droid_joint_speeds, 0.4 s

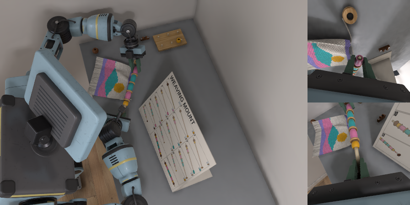R joints 109 3 -86 109 -133 63 44, 417 194 45, 30 64 -71, 91 -42 1, 10. L joints 122 74 -88 87 -58 80 69, 516 409 69, 5 -56 -83, 85 -42 33, 23. Torso joints 307. Base. Camera 407 -418 1440, 11 42 -90, 98 -18 3

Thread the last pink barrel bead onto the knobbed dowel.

[0.00, 0.00, 0.00, 0.00, 0.00, 0.00, 0.00, 1.00, -0.01, 0.02, 0.00, 0.10, -0.01, -0.04, 0.06, 1.00, 0.000, 0.000, 0.000, 0.000]
